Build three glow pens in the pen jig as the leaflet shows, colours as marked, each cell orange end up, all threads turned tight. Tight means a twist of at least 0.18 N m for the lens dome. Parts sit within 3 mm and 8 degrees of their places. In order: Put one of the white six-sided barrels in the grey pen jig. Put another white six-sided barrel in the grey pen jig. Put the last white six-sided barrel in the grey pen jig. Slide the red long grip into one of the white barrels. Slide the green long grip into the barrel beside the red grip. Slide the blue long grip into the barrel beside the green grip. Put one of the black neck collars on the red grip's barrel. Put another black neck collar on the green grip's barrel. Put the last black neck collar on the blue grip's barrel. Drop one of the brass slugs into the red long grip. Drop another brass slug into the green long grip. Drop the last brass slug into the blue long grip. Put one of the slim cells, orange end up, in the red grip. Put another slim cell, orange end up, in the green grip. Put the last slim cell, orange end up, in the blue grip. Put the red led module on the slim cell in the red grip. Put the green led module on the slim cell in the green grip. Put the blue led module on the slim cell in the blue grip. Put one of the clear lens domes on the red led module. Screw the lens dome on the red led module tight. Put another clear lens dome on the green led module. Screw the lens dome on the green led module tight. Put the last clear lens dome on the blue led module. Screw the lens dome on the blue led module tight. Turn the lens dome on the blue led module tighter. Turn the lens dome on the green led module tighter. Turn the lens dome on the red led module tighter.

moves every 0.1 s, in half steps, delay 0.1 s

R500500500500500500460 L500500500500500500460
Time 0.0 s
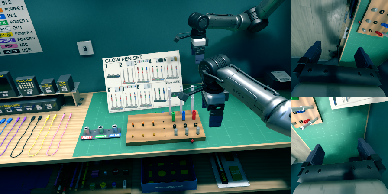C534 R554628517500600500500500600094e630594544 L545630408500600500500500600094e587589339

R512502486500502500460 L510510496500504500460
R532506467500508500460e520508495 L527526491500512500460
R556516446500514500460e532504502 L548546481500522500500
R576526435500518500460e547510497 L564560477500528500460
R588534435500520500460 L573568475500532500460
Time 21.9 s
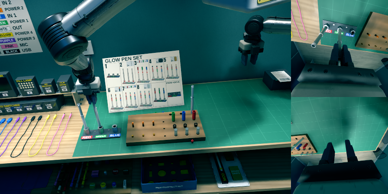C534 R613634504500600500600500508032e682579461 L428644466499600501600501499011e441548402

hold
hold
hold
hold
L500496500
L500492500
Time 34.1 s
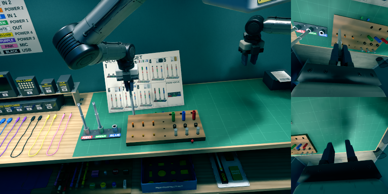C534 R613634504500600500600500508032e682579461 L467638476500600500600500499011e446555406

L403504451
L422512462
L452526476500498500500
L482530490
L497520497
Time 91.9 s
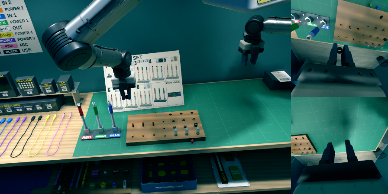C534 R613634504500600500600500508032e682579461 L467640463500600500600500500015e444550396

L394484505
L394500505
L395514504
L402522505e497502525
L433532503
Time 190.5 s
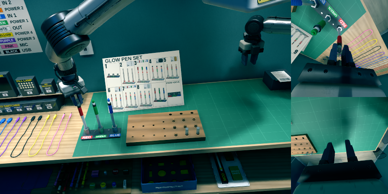C534 R613634504500600500600500508032e682579461 L410644465500600500417500444016e441548408

hold
L500500500500496500500
L500500500500472500500
L500500500500444500500
L500500500500416500500
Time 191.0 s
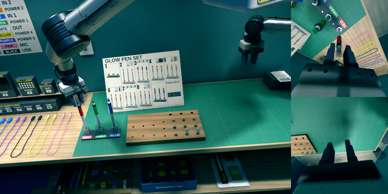C534 R613634504500600500600500508032e682579461 L410644465500600500425500434027e441548408

L500500500500400500500
L500500500500392500500
L500500500500390500500
L500500500499392501500e500500500
L500500500499392501500
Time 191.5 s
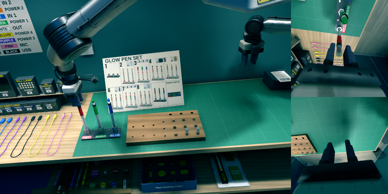C534 R613634504500600500600500508032e682579461 L410644465500600500505500400027e442550407

L499500501500390500500
L500500500500390500500
L501500499500390500500
L503500500500390500500
L500500500500390500500
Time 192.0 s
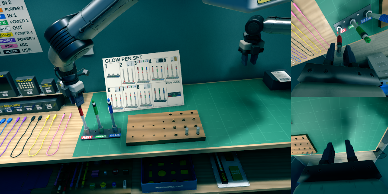C534 R613634504500600500600500508032e682579461 L410644465500600500585500448027e443551407

L500500500500392500500
L500500500500392500500e501502499
L500500500500390500500
L499500501500390500500
L500502500500390500500
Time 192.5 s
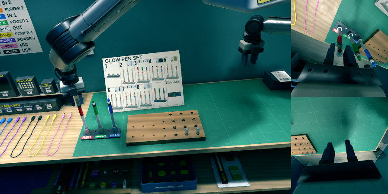C534 R613634504500600500600500508032e682579461 L410644465500600500595500532027e444553406

L501502499500390500500
L500500500500392500500
L500498500500390500500
L500500500500390500500e504504499
L500500500500390500500
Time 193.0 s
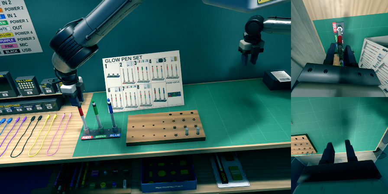C534 R613634504500600500600500508032e682579461 L410644465500600500517500598027e446555405

L499500501500392500500
L500500500500392500500
L501500499500392500500
L500500500500390500500
L500500500500390500500
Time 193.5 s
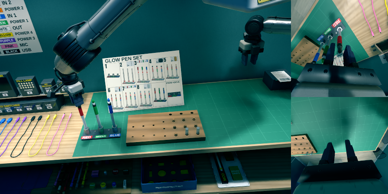C534 R613634504500600500600500508032e682579461 L410644465500600500429500570027e448558404

L501500501500390500500e504508499
L500500500500394500500
L499500499499406501500
L500500500500424500500
L501500501500456500500
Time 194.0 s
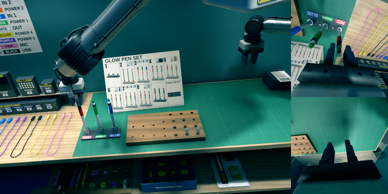C534 R613634504500600500600500508032e682579461 L410644465500600500401500487027e450560404

hold
L500502500500498500500
hold
L500500500500500500486
hold
hold
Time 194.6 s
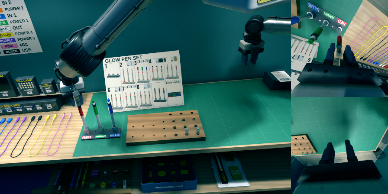C534 R613634504500600500600500508032e682579461 L410644465500600500403500475027e450561404

hold
hold
hold
L500500500500504500500
L500500500500528500496
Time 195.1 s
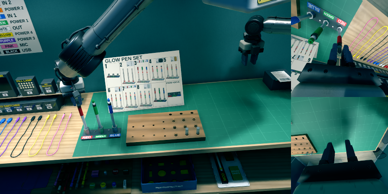C534 R613634504500600500600500508032e682579461 L410644465500600500403500475015e450561404

L500500500500556500500
L500500500500584500500
L500500500500600500500
L500500500500608500500e487484501
L500500500500610500500
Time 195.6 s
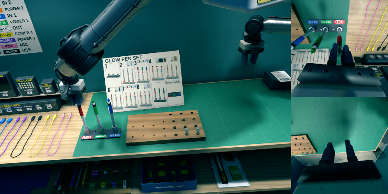C534 R613634504500600500600500508032e682579461 L410644465500600500402500519015e449560404

L500500500500610500500
L500500500500608500500
L500500500500608500500
L501500499499610499500
L500500500499610499500
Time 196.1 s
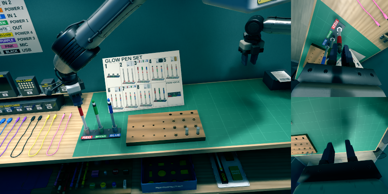C534 R613634504500600500600500508032e682579461 L410644465499600500460500592015e447557404

L500500500500608500500e491486505
L501500499500608500500
L501500499500610500500
L499500499499610499500
L499500499499610499500
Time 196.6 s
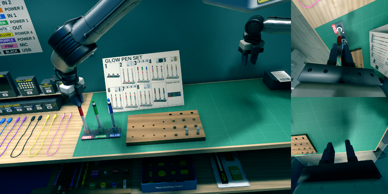C534 R613634504500600500600500508032e682578461 L410644466500600501561500579015e445554405

L500500500499610501500
L501500499499608501500
L501500499500610500500
L499500499500610500500e491488505
L499500499499610501500
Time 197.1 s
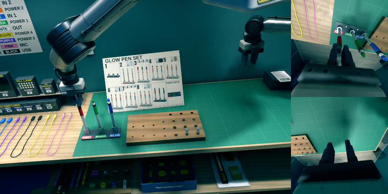C534 R613634504500600500600500508032e682579461 L411644466500600500600500494015e444553406

L500500500499610501500
L500500500500610500500
L499500499500608500500
L499500499500610500500
L500500500499610501500
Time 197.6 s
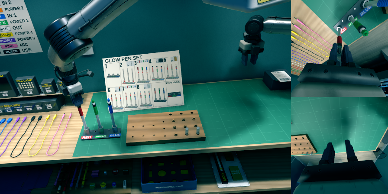C534 R613634504500600500600500508032e682579461 L410644465500600500551500414015e443551407

L500500500499610501500
L500500500500608500500
L499500499500608500500
L499500499500606500500e493490504
L500500500500594500500
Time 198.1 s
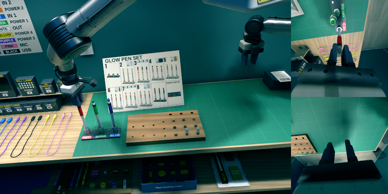C534 R613634504500600500600500508032e682579461 L410644465500600500458500409015e442549408

L500500500500576500500
L500500500500544500500
L500500500500518500500
hold
hold
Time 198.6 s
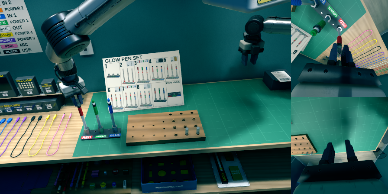C534 R613634504500600500600500508032e682579461 L410644465500600500417500444015e441548408

L500500500500500500511
hold
hold
hold
L500500500500494500500
L500500500500470500500
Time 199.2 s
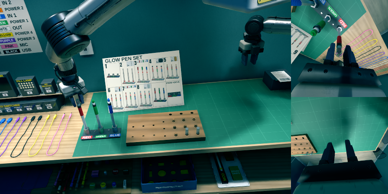C534 R613634504500600500600500508032e682579461 L410644465500600500417500445026e441548408

L500500500500444500500
L500500500500418500500
L500500500500400500500
L500500500500392500500
L500500500500390500500
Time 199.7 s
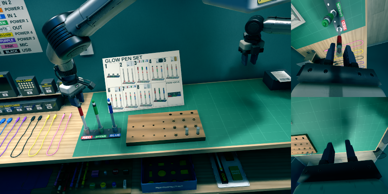C534 R613634504500600500600500508032e682579461 L410644465500600500457500409026e442549408

L500500500500390500500e500498500
L500500500500392500500
L500500500500392500500
L500500500500392500500
L500500500500390500500
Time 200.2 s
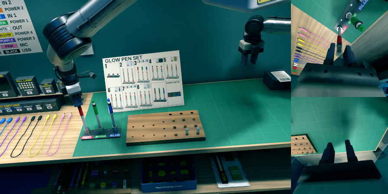C534 R613634504500600500600500508032e682579461 L410644465500600500551500414026e442550407

L500500500500390500500
L500500500500390500500
L500500500500392500500
L500500500500390500500
L501500501500390500500
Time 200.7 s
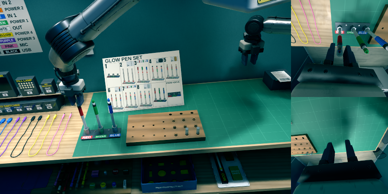C534 R613634504500600500600500508032e682579461 L410644465500600500599500484026e444552406

L501500501500390500500e503504500
L500500500500392500500
L499500499500390500500
L501500499500390500500
L500500500500392500500
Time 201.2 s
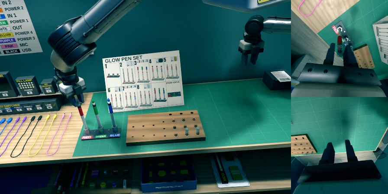C534 R613634504500600500600500508032e682579461 L410644465500600500569500572026e445554406

L500500500500392500500
L500500500500390500500e504506499
L501500501500390500500
L500500500500392500500
L500502500500392500500
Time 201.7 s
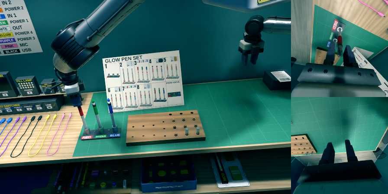C534 R613634504500600500600500508032e682579461 L410644465500600500470500595026e447556405

L500500500501390501500
L500500500501390501500e506508497
L501500499500390500500
L500500500500394500500
L500500500500406500500
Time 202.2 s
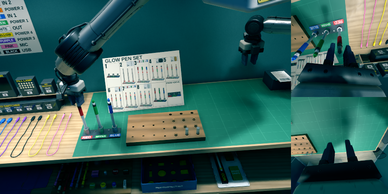C534 R613634504500600500600500508032e682578461 L410644465500600500404500529026e449559404

L500500500500424500500
L500500500500456500500
L500500500500484500500
hold
L500500500500500500500
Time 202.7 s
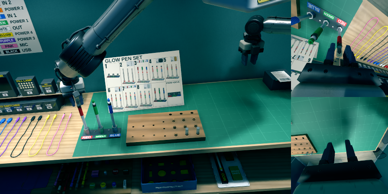C534 R613634504500600500600500508032e682578461 L411644465500600500403500475026e451561404

L500500500500500500486
hold
hold
hold
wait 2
L499500501500504500500
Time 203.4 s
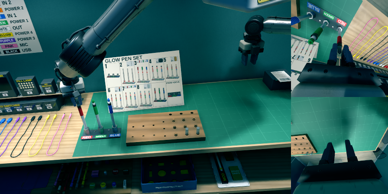C534 R613634504500600500600500508032e682578461 L410644465500600500403500475016e451561404

L499500501500528500496
L500500500500556500500
L500500500500584500500e487486498
L500500500500600500500
L500500500500606500500
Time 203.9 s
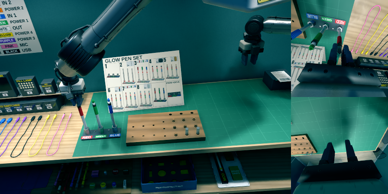C534 R613634504500600500600500508032e682579461 L410644465500600500401500510016e449560404

L500500500500608500500
L500500500500610500500
L500500500500610500500
L500500500500610500500
L500500500500610500500e490484504
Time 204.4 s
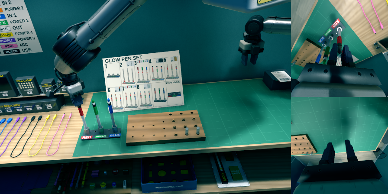C534 R613634504500600500600500508032e682579461 L410644465500600500443500582015e447557404

L500500500500608500500
L500500500499608499500
L501500499499610499500
L501500499500610500500
L501500499500610500500
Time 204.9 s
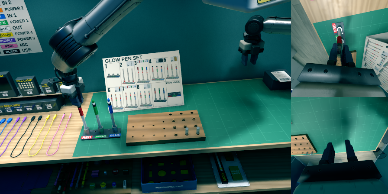C534 R613634504500600500600500508032e682579461 L410644466500600500536500593015e445555406

L500500500500610500500
L500500500499610499500
L500500500497610500500e493488507
L501500499499610501500
L500500497500610500500
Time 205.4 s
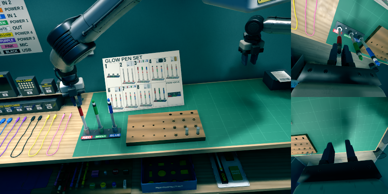C534 R613634504500600500600500508032e682579461 L410644466500600500597500523015e444553406

L500500497500608500500
L499500499500608500500
L500500500499610501500
L500500500499610501500
L500500500499610501500
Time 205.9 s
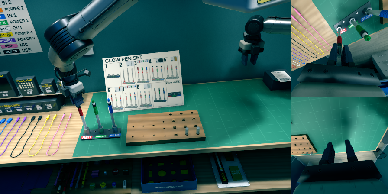C534 R613634504500600500600500508032e682579461 L410644465500600500567500426015e443551407

L499500499500610500500
L499500499500610500500e493490507
L499500499500610500500
L500500500499610501500
L500500500499606501500
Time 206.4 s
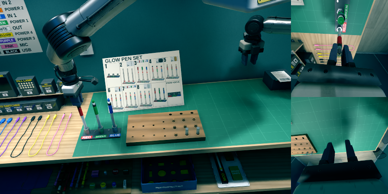C534 R613634504500600500600500508032e682579461 L410644465500600500476500403015e442549408

L500500500500594500500
L499500499500576500500
L500500500500544500500
hold
hold
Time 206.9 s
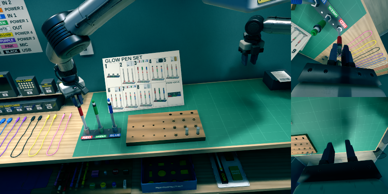C534 R613634504500600500600500508032e682579461 L410644465500600500418500443015e441548408

L500500500500500500500
hold
L500500500500500500511
hold
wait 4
L500500500500496500500
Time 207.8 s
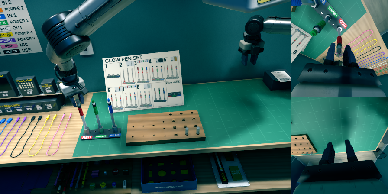C534 R613634504500600500600500508032e682579461 L410644465500600500417500444026e441548408

L500500500500478500500
L500500500500454500500
L500500500500430500500
L500500500500416500500
L500500500500410500500e499498501
